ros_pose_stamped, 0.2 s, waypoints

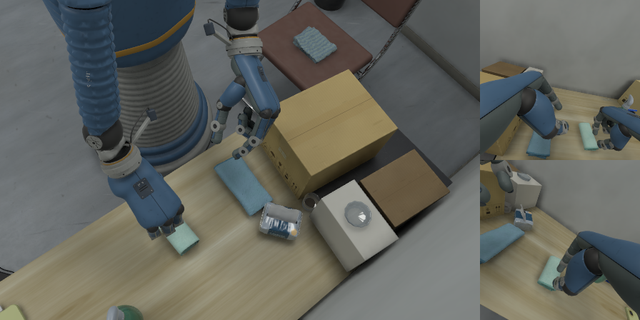R 685 -299 843, -2 0 -100, 100 4 -2, 7, tips 26 51 198, 29 98 200, 11 70 120, -19 65 106. L 670 -82 982, 18 -68 -71, -97 -26 0, 21, tips 27 -42 198, 28 -107 200, 11 -70 120, -18 -65 107. Camera 1036 -417 1915, -30 32 -90, 61 79 7
right_pose: {position: {x: 0.6845, y: -0.2991, z: 0.8434}, orientation: {x: -0.691, y: -0.722, z: 0.006, w: 0.006}}
right_gripper: {position: 0.0067}
right_thumb: {thumb_x: 0.0261, thumb_y: 0.0513, thumb_z: 0.1982}
right_index: {index_x: 0.0291, index_y: 0.0981, index_z: 0.1999}
right_middle: {middle_x: 0.0109, middle_y: 0.0698, middle_z: 0.1198}
right_ring: {ring_x: -0.0186, ring_y: 0.0646, ring_z: 0.1063}
left_pose: {position: {x: 0.6696, y: -0.0816, z: 0.9818}, orientation: {x: 0.732, y: -0.564, z: 0.304, w: 0.232}}
left_gripper: {position: 0.0209}
left_thumb: {thumb_x: 0.0268, thumb_y: -0.0417, thumb_z: 0.1983}
left_index: {index_x: 0.0281, index_y: -0.1070, index_z: 0.1998}
left_middle: {middle_x: 0.0108, middle_y: -0.0700, middle_z: 0.1198}
left_ring: {ring_x: -0.0184, ring_y: -0.0646, ring_z: 0.1068}

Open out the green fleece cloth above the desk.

right_pose: {position: {x: 0.6851, y: -0.3008, z: 0.8083}, orientation: {x: -0.691, y: -0.722, z: 0.006, w: 0.006}}
right_gripper: {position: 0.0065}
right_thumb: {thumb_x: 0.0258, thumb_y: 0.0509, thumb_z: 0.1979}
right_index: {index_x: 0.0291, index_y: 0.0983, index_z: 0.1996}
right_middle: {middle_x: 0.0108, middle_y: 0.0700, middle_z: 0.1205}
right_ring: {ring_x: -0.0185, ring_y: 0.0646, ring_z: 0.1064}
left_pose: {position: {x: 0.6699, y: -0.0817, z: 0.9814}, orientation: {x: 0.732, y: -0.564, z: 0.304, w: 0.232}}
left_gripper: {position: 0.0211}
left_thumb: {thumb_x: 0.0262, thumb_y: -0.0408, thumb_z: 0.1977}
left_index: {index_x: 0.0271, index_y: -0.1074, index_z: 0.1995}
left_middle: {middle_x: 0.0107, middle_y: -0.0691, middle_z: 0.1196}
left_ring: {ring_x: -0.0192, ring_y: -0.0646, ring_z: 0.1066}
